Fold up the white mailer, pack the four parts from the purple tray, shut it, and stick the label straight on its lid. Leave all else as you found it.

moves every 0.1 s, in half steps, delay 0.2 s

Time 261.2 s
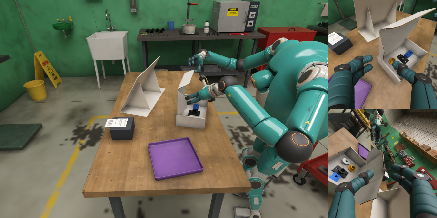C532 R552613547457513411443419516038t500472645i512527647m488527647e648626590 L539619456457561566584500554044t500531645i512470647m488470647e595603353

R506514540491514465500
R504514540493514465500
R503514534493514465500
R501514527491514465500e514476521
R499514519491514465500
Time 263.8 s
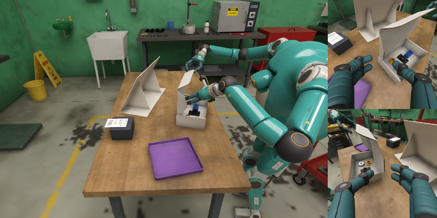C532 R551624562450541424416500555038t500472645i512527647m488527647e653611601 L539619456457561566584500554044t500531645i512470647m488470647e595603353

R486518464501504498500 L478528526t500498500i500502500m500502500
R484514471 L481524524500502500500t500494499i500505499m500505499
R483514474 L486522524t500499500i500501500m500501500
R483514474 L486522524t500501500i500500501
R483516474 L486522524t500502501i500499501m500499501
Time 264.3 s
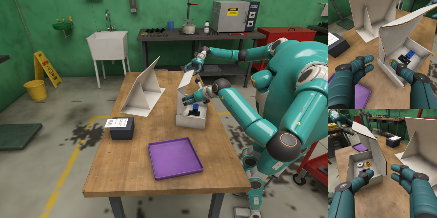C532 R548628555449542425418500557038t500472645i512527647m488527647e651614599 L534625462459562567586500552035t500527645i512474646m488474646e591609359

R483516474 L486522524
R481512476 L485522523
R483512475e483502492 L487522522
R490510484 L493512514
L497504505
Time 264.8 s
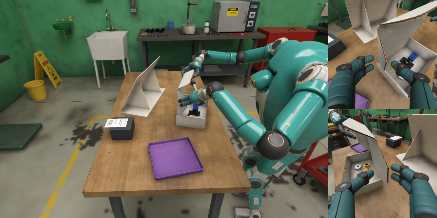C532 R543632548449542425418500557038t500472645i512527647m488527647e646616596 L530631469459562567586500552038t500528646i512473647m488473647e587614366

hold
hold
Rt500503500i500496500m500495500 Lt500496500i500505500m500505500
Rt500504500i500495500 Lt500495500m500506500
Rt500504500i500495500m500495500 Lt500495500i500506500m500506500
Rt500504500i500495500m500494500 Lt500495500i500506500m500506500
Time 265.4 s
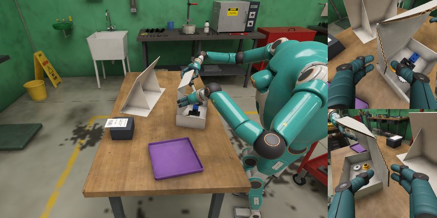C532 R542633546448542425418500557034t500474645i512525647m488525647e646616596 L530632470459562567586500552034t500526646i512475647m488475647e587614366

Rt500504500i500495500m500495500 Lt500495500i500506500m500506500
Rt500504500i500495500m500495500 Lt500495500i500506500m500506500
Rt500504500i500495500m500494500 Lt500495500i500506500m500506500
Rt500504500i500495500m500494500 Lt500495500i500506500m500506500
Rt500504501i500495500m500494500 Lt500495500i500506500m500506500
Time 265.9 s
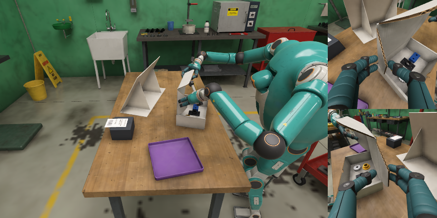C532 R542633547448542425418500557021t500480645i512518647m488518647e646616596 L530632470459562567586500552018t500519645i512484647m488484647e587614366

Rt500504501i500495500m500499500 Lt500495500i500506500m500506500
Rt500505500i500495500 Lt500495500i500506500m500506500
Rt500506500i500495500 Lt500495500i500501499m500506499
Rt500506500i500495500 Lt500499500i500502499m500502499
Rt500505500i500494500 Lt500495497i500506497m500503498
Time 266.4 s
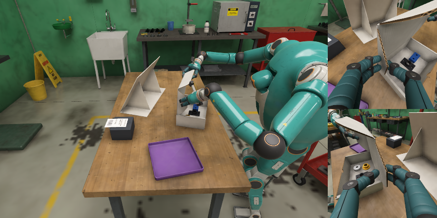C532 R542632547448542425418500557009t500486646i512511647m488514647e646616596 L530632470459562567586500552003t500512646i512490648m488492647e587614366

Rt500506500i500499500 Lt500491495i500511496m500506497
Rt500503498i500497498m500496498 Lt500488494i500512495m500509496
Rt500506496i500494496m500493497
Rt500510494i500489495m500490496
Lm500507497
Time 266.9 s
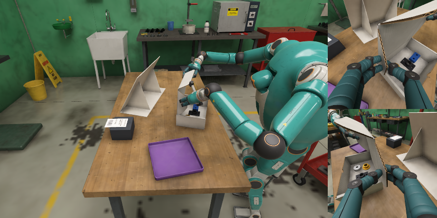C532 R542633547449542425418500557001t500492645i512509647m488513646e646616596 L530632470459562567585500552000t500510645i512491647m488495646e587614366

hold
Rt500510495
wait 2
R508498498503510497500 L505498505500496500500
R515498494507518496500 L508496508500492500500
R518498489509520494500 L511496510500488500500
R517498487506520492500 L509498510500486500500
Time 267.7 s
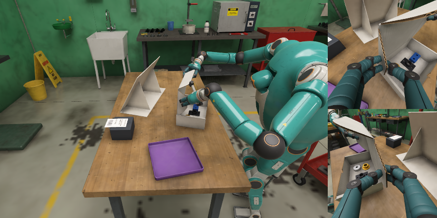C532 R542632546446544429421500561000t500493644i512507646m488511646e649614598 L530632470458562566584500554000t500510645i512492647m488495646e587615367

R516500483506520492500 L507498513500486500500
R514500482508520492500 L507498513500488500500
R513498480508520492500 L508498514500488500500
R512498476506520492500 L508500514500488500500i500513495
R510498475506518492500 L510502514500490500500
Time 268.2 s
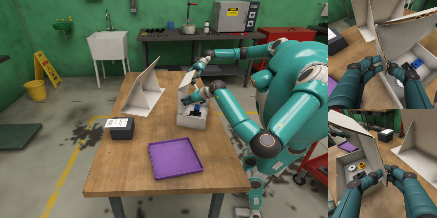C532 R547633544436553444434500575000t500494644i512507646m488511646e653605603 L532632472450562560577500564000t500510645i512490647m488496646e586618371

R507498473506518490500t500507497i500489495m500490496 L513504511500492500500
R507498471504520491500 L517508508i500514495m500505498
R504500470504520493500 L520512505502502499500
R502500468501520496500 L523514502502504501500
R500500469499522498500 L523518502502504501500
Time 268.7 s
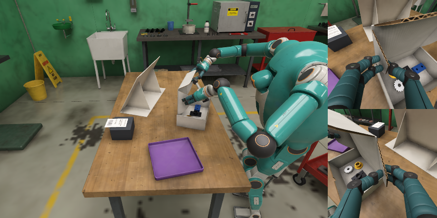C532 R549632540431561460449500586000t500495643i512509646m488512646e651603603 L533632474444561555570500571001t500510645i512488647m488496646e587622374

R498498469500522500500 L523520502502504501500
R496498470500522500500 L523524502504504501500
R497498472500520500500m500494497 L521526503504506501500
R502498475500518500500 L521526503504506501500
R511502480499510502500t500510495i500488496m500497499 L521528503502504501500
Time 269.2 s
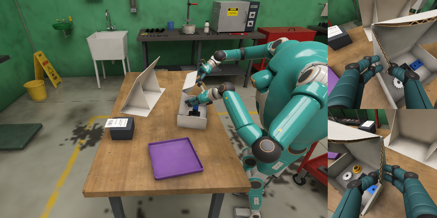C532 R550633534426562475469500595000t500493645i512510646m488508645e646611598 L538634472441556557570501572002t500510645i512486648m488495646e592626371

R519510485499502504500 L521530503502504501500
R523514486498500507500 L519530503504504501500
R523518486498498509500e529522499 L517530502504504501500e526512487
R524520488497498511500e535524499 L516530500502504501500
R524524488497498511500e539528498 L515530500502504501500
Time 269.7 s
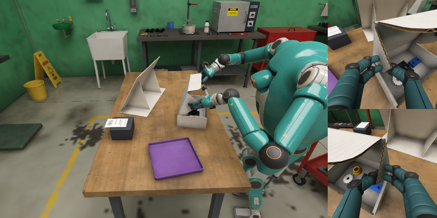C532 R554636531421559481476500597000t500493645i512512647m488508645e650618596 L542638472438551560570500571002t500510645i512487648m488494646e599631368

R522528488497498511500 L515532502504504501500
R520530489497498511500 L511530503505504503500
R518534489499498511500 L509528504505504503500t500490495i500516494m500509496
R518538491498498509500 L509526502505504503500
R516540492496498509500 L507526502505504503500
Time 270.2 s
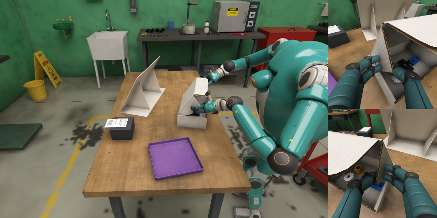C532 R560642530415548479476500597000t500493645i512512647m488508645e661626594 L545643471436546562570501571002t500510645i512488647m488493647e607635366

R513540493498498507500 L507522504505504503500
R509530494499498502500i500485495m500498500 L505514505
L502504506
R501514498
hold
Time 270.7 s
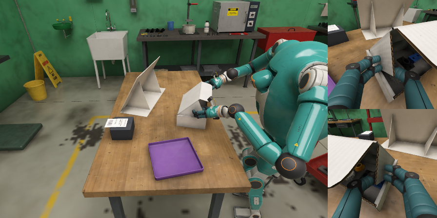C532 R563647528411540478476500597001t500493645i512512647m488509645e669633591 L547648470435541564570500571002t500511645i512489647m488494647e613639365

Lt500492496i500511496m500506497
Lt500497499i500504499m500502499
Lt500501500i500499500m500499500
Lt500502500i500498500m500498500
Lt500503500i500497500m500497500
Lt500504500i500496500m500496500
